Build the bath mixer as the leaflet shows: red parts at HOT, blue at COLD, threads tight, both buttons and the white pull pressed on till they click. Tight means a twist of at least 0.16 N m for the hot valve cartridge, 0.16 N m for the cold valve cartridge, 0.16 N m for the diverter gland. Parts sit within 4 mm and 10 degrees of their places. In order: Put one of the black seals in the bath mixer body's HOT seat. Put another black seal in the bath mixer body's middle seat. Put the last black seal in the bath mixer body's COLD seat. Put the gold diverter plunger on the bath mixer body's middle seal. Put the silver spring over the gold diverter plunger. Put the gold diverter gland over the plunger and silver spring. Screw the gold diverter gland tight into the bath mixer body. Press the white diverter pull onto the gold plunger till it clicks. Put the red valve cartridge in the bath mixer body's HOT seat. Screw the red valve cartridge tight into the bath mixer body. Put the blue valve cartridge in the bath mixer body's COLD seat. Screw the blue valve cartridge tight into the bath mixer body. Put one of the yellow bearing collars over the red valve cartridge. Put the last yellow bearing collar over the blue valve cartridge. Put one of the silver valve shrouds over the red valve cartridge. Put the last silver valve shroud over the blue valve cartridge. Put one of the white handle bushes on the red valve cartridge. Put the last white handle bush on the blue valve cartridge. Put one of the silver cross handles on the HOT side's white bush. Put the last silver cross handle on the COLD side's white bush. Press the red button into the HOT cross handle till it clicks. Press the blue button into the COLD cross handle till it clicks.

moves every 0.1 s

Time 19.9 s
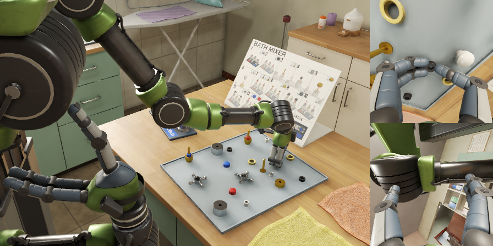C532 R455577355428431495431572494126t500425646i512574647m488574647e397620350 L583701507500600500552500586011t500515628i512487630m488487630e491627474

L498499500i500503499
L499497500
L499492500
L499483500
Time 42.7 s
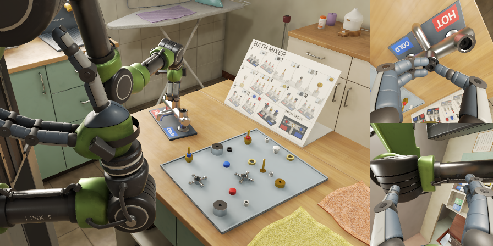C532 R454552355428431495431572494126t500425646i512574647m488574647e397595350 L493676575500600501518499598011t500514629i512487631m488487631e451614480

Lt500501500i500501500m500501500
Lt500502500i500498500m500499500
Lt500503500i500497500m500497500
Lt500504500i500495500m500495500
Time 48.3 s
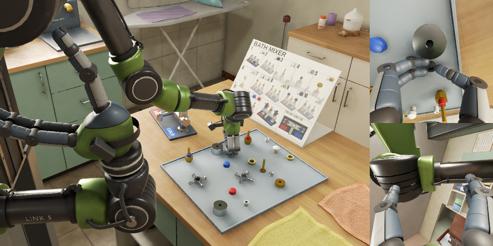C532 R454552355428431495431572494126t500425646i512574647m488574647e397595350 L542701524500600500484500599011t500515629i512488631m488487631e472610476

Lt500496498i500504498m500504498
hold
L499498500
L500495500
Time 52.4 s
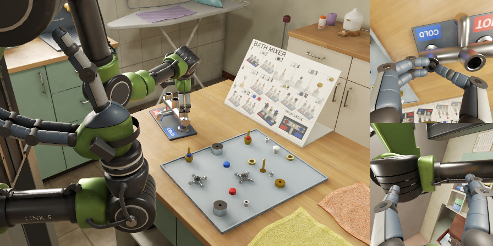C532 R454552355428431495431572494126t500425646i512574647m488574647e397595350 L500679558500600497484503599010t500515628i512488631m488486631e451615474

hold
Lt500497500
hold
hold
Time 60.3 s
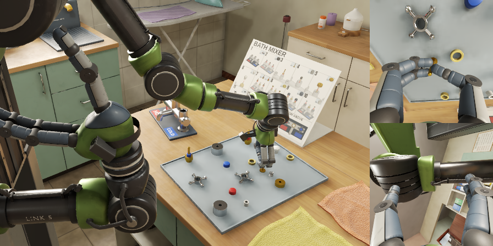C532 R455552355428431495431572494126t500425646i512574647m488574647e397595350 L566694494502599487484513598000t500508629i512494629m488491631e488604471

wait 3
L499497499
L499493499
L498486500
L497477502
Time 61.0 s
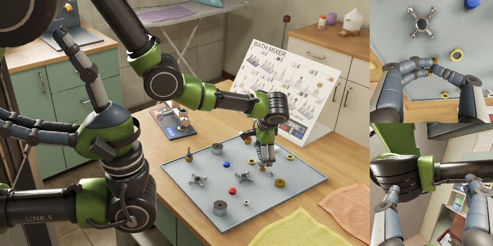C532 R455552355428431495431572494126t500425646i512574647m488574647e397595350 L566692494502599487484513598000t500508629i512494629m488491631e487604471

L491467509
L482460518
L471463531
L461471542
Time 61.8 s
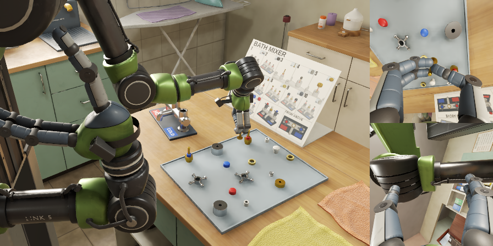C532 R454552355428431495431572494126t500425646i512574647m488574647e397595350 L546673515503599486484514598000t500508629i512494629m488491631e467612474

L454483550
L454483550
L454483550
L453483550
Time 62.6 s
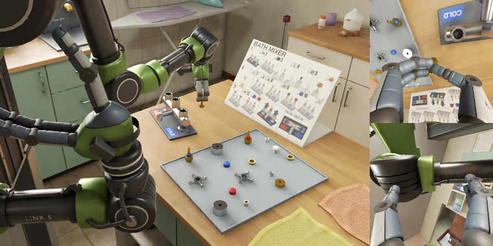C532 R454552355428431495431572494126t500425646i512574647m488574647e397595350 L514662550503599486484514598000t500508629i512494629m488491631e456614478

L454483550
L454484549
L456489547
L460498543
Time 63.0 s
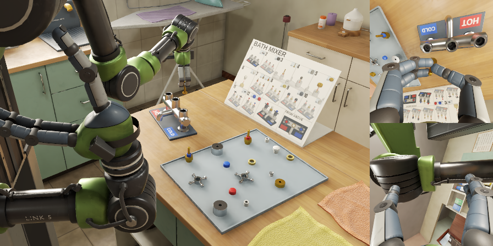C532 R454552355428431495431572494126t500425646i512574647m488574647e397595350 L499657567503599486484514598000t500508630i512494629m488491631e455613484

L472510530
L484519516
L494517504
L499510500
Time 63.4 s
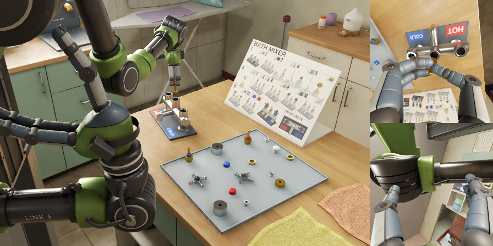C532 R454552355428431495431572494126t500425646i512574647m488574647e397595350 L491662575502599486484514598000t500508630i512494629m488491631e455612488

hold
hold
hold
L499500499
hold
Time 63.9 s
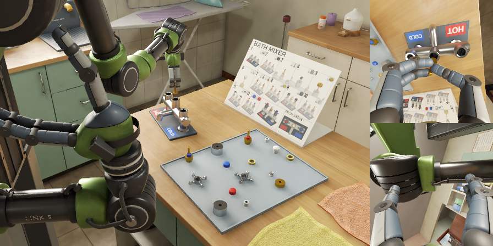C532 R454552355428431495431572494126t500425646i512574647m488574647e397595350 L492663575502599487484513598000t500508630i512494629m488491631e455612488

hold
L499505498
L499511498
L499516498
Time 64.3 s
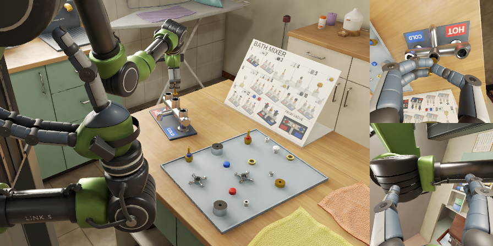C532 R454552355428431495431572494126t500425646i512574647m488574647e397595350 L491665575502599487484513598000t500508630i512494629m488491631e454612487

L500517499
L500517499
L500516499
L500514499
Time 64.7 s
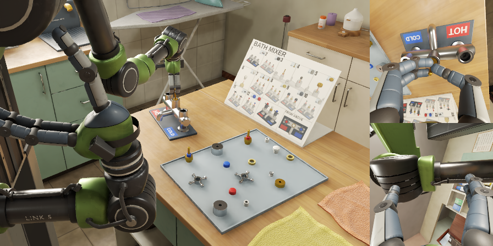C532 R454552355428431495431572494126t500425646i512574647m488574647e397595350 L491671575502599487484513598000t500508630i512494629m488491631e454612487

L499512499
L499507499
hold
hold
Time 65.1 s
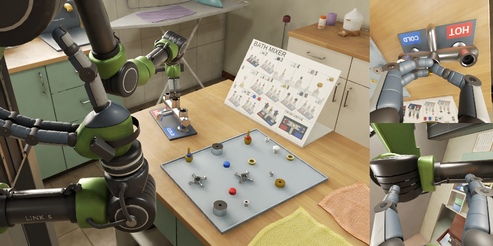C532 R454552355428431495431572494126t500425646i512574647m488574647e397595350 L491674574502599487484513598000t500508630i512494629m488491631e454612487

hold
L500499499
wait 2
L501499498
hold
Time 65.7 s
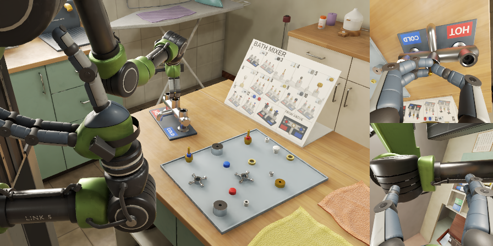C532 R454552355428431495431572494126t500425646i512574647m488574647e397595350 L491674574502599487484513598000t500508630i512494629m488491631e454612487

hold
hold
Lm500503498
Lt500499499m500501499
Lt500501500i500499500m500499500
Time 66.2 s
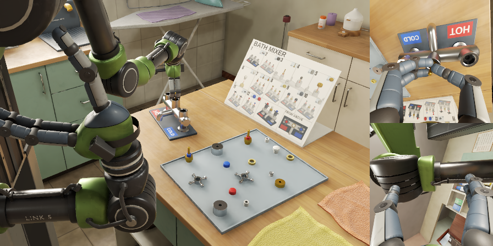C532 R454552355428431495431572494126t500425646i512574647m488574647e397595350 L492674574502599487484513598000t500508629i512494629m488491631e454612487

Lt500503500i500498500m500498500
Lt500504500i500496500m500497500
Lt500504500i500495500m500496500
Lt500511500i500488501m500490500
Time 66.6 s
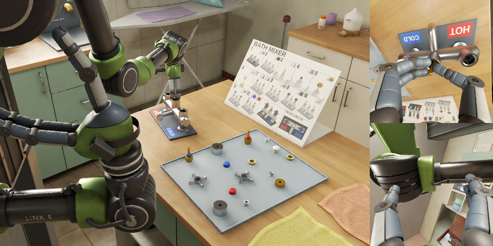C532 R454552355428431495431572494126t500425646i512574647m488574647e397595350 L492674574502599487484513598007t500513630i512490629m488487631e454612487

Lt500509500m500492500
hold
hold
L499498500
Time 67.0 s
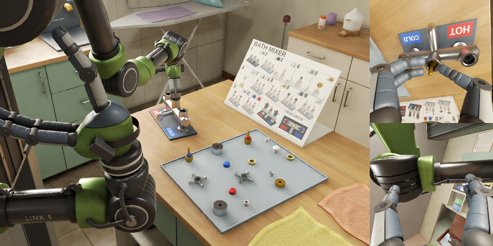C532 R454552355428431495431572494126t500425646i512574647m488574647e397595350 L492674574502599487484513598023t500521630i512481630m488480631e454612487

L499490499
L501480498
L506466492
L514459485500501500500
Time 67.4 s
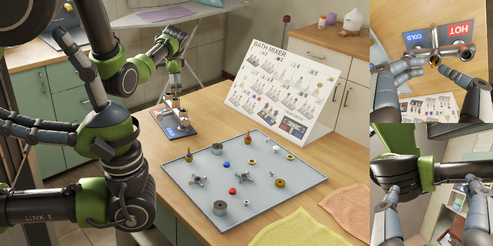C532 R454552355428431495431572494126t500425646i512574647m488574647e397595350 L493667573502599487484513598023t500521630i512481630m488480631e454612487

L524467473501506500500
L533483462502511500500
L541499454502513500500
L545506451502513500500
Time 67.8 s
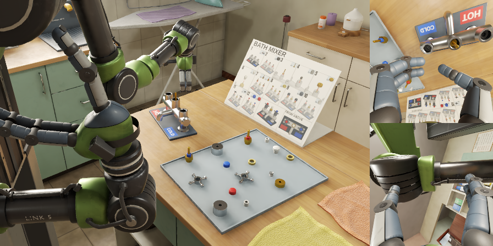C532 R454552355428431495431572494126t500425646i512574647m488574647e397595350 L504661561501599489496511599023t500521630i512481630m488480631e454613481

L547509449502513499500
L547510449502513499500
L547510449502513499500
L546510449502513499500
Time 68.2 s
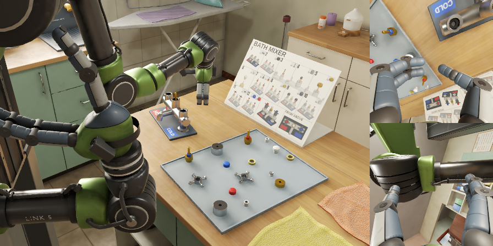C532 R454552355428431495431572494126t500425646i512574647m488574647e397595350 L521665544499600492511508599023t500521630i512481630m488480631e454614475

L546510449501513499500
L546510449501513499500
L547510449501513499500
L547510449502513499500
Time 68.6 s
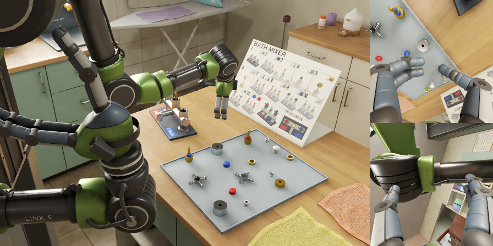C532 R454552355428431495431572494126t500425646i512574647m488574647e397595350 L537668527499600494526506596023t500521630i512481630m488480631e456614472

L547510449502513499500
L547509449502513498500
L547509449501513498500
L546510449501513499500
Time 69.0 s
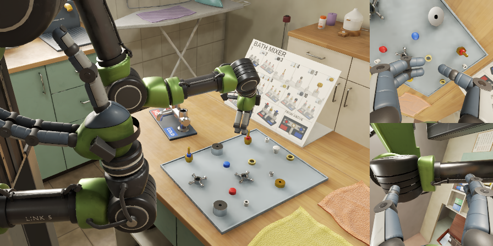C532 R454552355428431495431572494126t500425646i512574647m488574647e397595350 L553672510499600497541503591023t500521630i512481630m488480631e463613471

L546509450502513499500
L545510450502512499500
L541515454502511499500
L534521461501510499500
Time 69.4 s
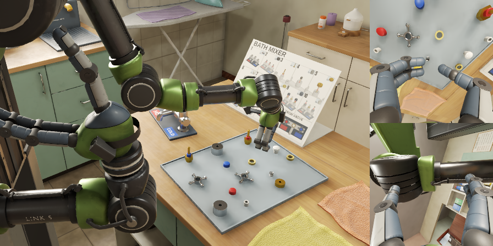C532 R455552355428431495431572494126t500425646i512574647m488574647e397595350 L569676493499600500553501585023t500521630i512481630m488480631e473610469

L522526475500507499500
L511526487
L503519496
L500511499
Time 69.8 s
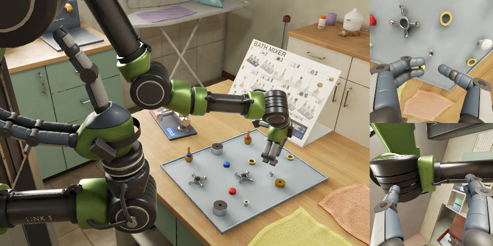C532 R455552355428431495431572494126t500425646i512574647m488574647e397595350 L573685488499600500557500582023t500521630i512481630m488480631e480608467

hold
hold
hold
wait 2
L498499501
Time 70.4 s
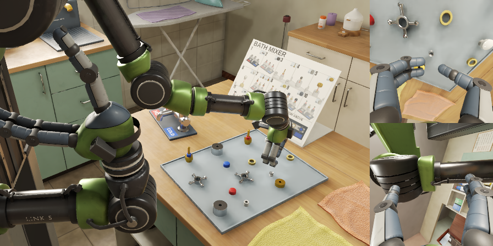C532 R455552355428431495431572494126t500425646i512574647m488574647e397595350 L573685488500600500557500582023t500521630i512481630m488480631e480608467

hold
hold
hold
hold
L499508500t500498499i500501500m500502499
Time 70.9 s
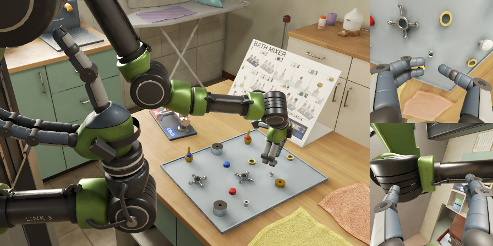C532 R455552355428431495431572494126t500425646i512574647m488574647e397595350 L573685489500600500557500582023t500521630i512481630m488480631e480608467

L498518501t500496498i500502499m500503498
L498531501t500499499i500501500m500501499
L498538501t500498499i500502499m500502499
L499535501t500501501i500500501m500500501
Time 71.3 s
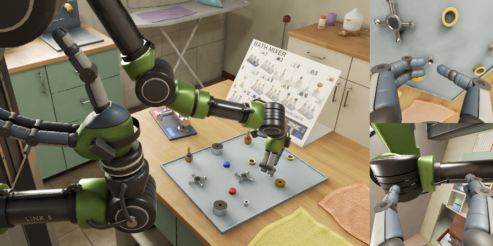C532 R455552355428431495431572494126t500425646i512574647m488574647e397595350 L573696489499600500557501582019t500518628i512482630m488482630e483607468

L499526500
L499514500
hold
hold
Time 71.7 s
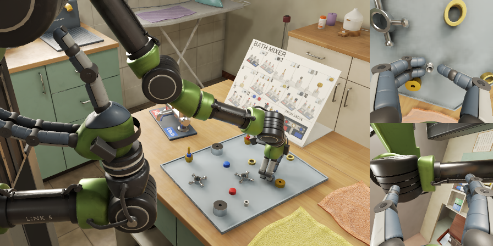C532 R455552355428431495431572494126t500425646i512574647m488574647e397595350 L573701489500600500557500582020t500519629i512482631m488482631e487605468

hold
hold
Lt500496500i500504500m500504500
Lt500495500i500505500m500505500
Li500505500m500505500
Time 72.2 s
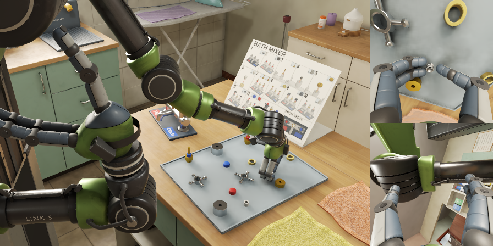C532 R455552355428431495431572494126t500425646i512574647m488574647e397595350 L573701489500600500557500582014t500516629i512485631m488485631e487605468

Lt500495500i500505500m500505500
Lt500495500i500505500m500505500
Lt500495500i500505500m500505500
Lt500500501i500505500m500505500
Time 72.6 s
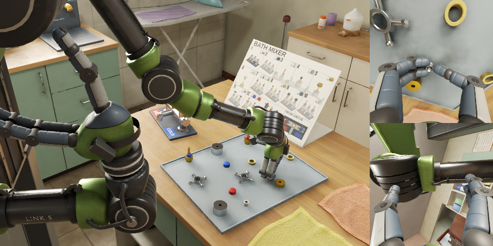C532 R455552355428431495431572494126t500425646i512574647m488574647e397595350 L573701489500600500557500582004t500511630i512490631m488490631e487605468

Lt500499499i500501499m500501499
Lt500497497i500501498m500502498
L499498500t500496497
L499494500t500496498i500502499m500503499
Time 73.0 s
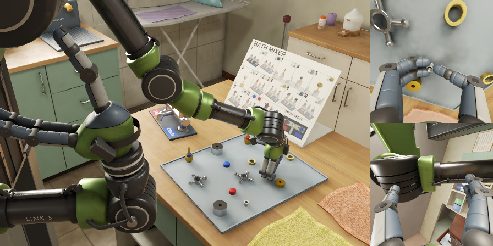C532 R455552355428431495431572494126t500425646i512574647m488574647e397595350 L573701489500600500557500582003t500511629i512490630m488490631e487605468

L499487500i500503499m500503499
L497478501
L492466507m500503498
L485458516
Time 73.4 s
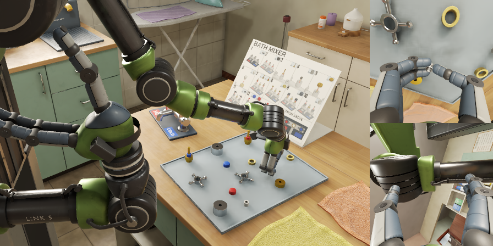C532 R455552355428431495431572494126t500425646i512574647m488574647e397595350 L572695490500600500557500582002t500510628i512491630m488490631e482607468

L473460528500497500500
L463467539499494501500
L457475546499492501500
L455479549499492501500
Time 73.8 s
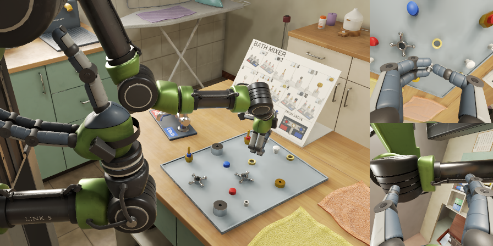C532 R454552355428431495431572494126t500425646i512574647m488574647e397595350 L562683501500600499553501585002t500510628i512492630m488490631e469612470

L454481549499493501500
L454481549499493501500
L454481549499493501500
L455480549500493501500
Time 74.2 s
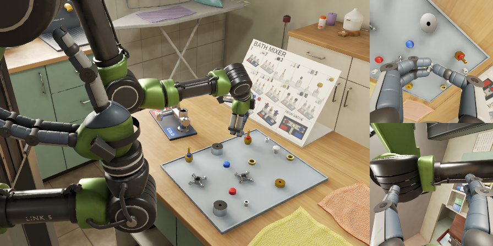C532 R454552355428431495431572494126t500425646i512574647m488574647e397595350 L546676518499600497545503589002t500510628i512492630m488490631e459614471

L454481549500493501500
L455481549500493501500
L454481549499493501500
L455481549499493501500i500501500m500504497
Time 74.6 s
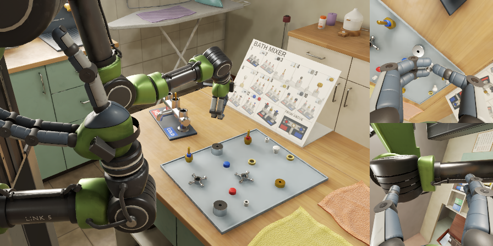C532 R454552355428431495431572494126t500425646i512574647m488574647e397595350 L531670535499600496538504593002t500510628i512492630m488490631e454615472

L454481548499493501500
L455481548500493501500
L455480548500493500500
L455480548500493501500t500498500i500501500
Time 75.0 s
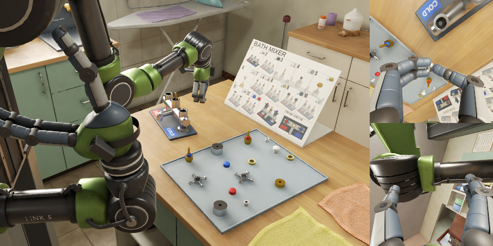C532 R454552355428431495431572494126t500425646i512574647m488574647e397595350 L515663551499600495530505595002t500510628i512491630m488490630e452615474

L454480549499494501500t500499500m500503498
L455481549499494501500
L456488546499494501500
L461497542500494501500
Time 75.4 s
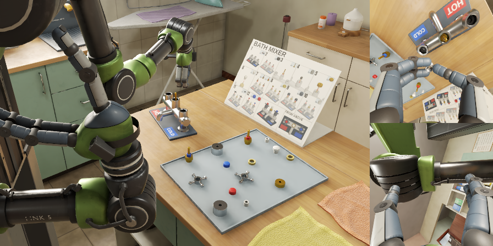C532 R454552355428431495431572494126t500425646i512574647m488574647e397595350 L500657568499600493523507597002t500511629i512491631m488490631e453614481

L472510529t500498499
L485518515
L495517504500499500500
L499510500
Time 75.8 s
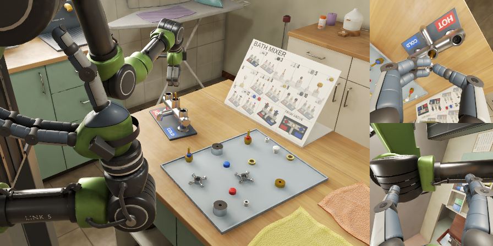C532 R454552355428431495431572494126t500425646i512574647m488574647e397595350 L493662576499600493519507598002t500510629i512491631m488490630e453613485

hold
L500500499501500500500
hold
hold
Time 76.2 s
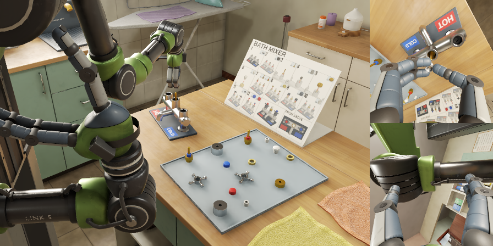C532 R454552355428431495431572494126t500425646i512574647m488574647e397595350 L493663576499600493519507598002t500510629i512491631m488490630e453613485

hold
hold
L500499498
hold
hold
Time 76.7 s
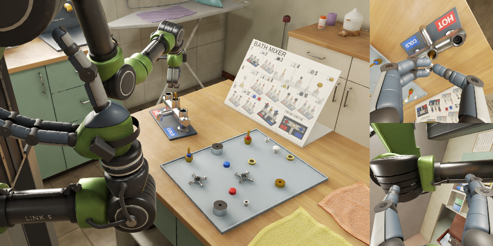C532 R454552355428431495431572494126t500425646i512574647m488574647e397595350 L493663575499600493519507598002t500510629i512491631m488490630e453613484

hold
L500507499
L500514499
L500519498
L500518499
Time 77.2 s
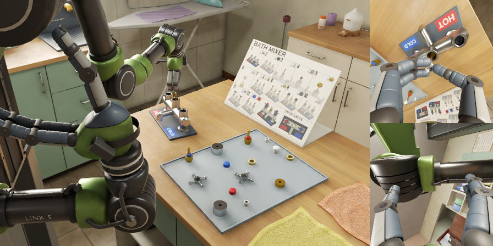C532 R454552355428431495431572494126t500425646i512574647m488574647e397595350 L493667575499600493519507598002t500510629i512491631m488490630e453613484

L500519499
L500520499
L499519499
L499515499
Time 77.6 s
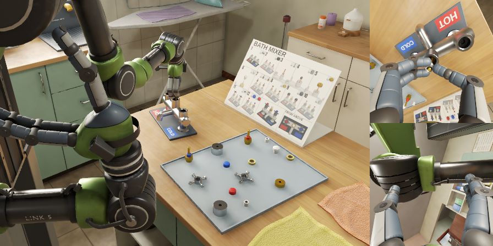C532 R454552355428431495431572494126t500425646i512574647m488574647e397595350 L493674575499600493519507598002t500510629i512491631m488490630e453613484

L499509499
hold
hold
hold
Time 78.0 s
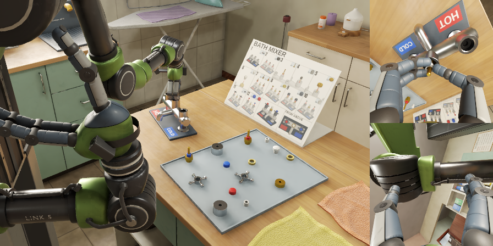C532 R454552355428431495431572494126t500425646i512574647m488574647e397595350 L493676575499600493519507598002t500510629i512491631m488490630e453613484

Lm500502499
Lt500499500i500500499m500501500
Lt500501500i500499500m500499500
Lt500502500i500498500m500498500
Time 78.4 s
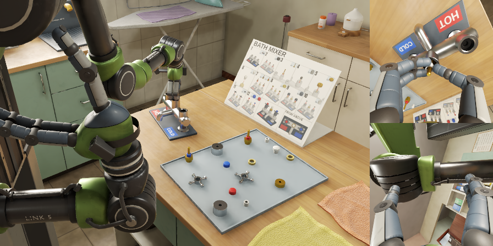C532 R454552355428431495431572494126t500425646i512574647m488574647e397595350 L493676575499600493519507598003t500511629i512491630m488490631e453613484

Lt500504499i500496500m500497499
Lt500505500i500495500m500496499
Lt500507500i500492500m500493500
Lt500505500m500495500
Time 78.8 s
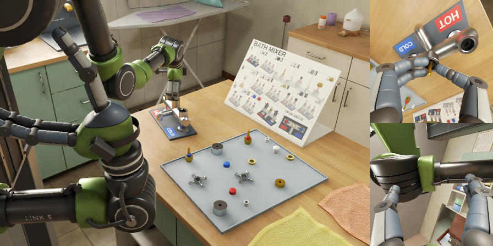C532 R454552355428431495431572494126t500425646i512574647m488574647e397595350 L493676575499600493519507598014t500516629i512486631m488485630e453613484

Lt500503500i500496500
Lm500499500
hold
L500497500
L500495500
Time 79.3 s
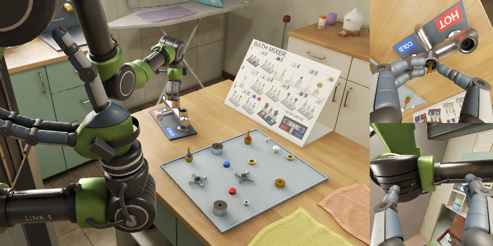C532 R454552355428431495431572494126t500425646i512574647m488574647e397595350 L493676575499600493519507598020t500519629i512482631m488482630e453613484

L500494500
L500496499
hold
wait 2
Lt500500501
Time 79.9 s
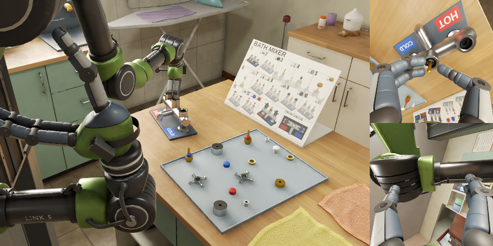C532 R454552355428431495431572494126t500425646i512574647m488574647e397595350 L493675575499600493519507598020t500519629i512482631m488482630e453613484

Lt500507507i500494506m500493506
Lt500524516i500477515m500476516
Lt500543516i500457516m500457516
Lt500543509i500453509m500454509
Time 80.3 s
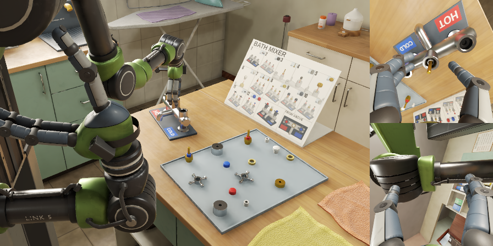C532 R454552355428431495431572494126t500425646i512574647m488574647e397595350 L493675575499600493519507598086t500552647i512449648m488449648e453613484

Li500468501m500469501
Lt500515498i500485498m500485498
hold
hold
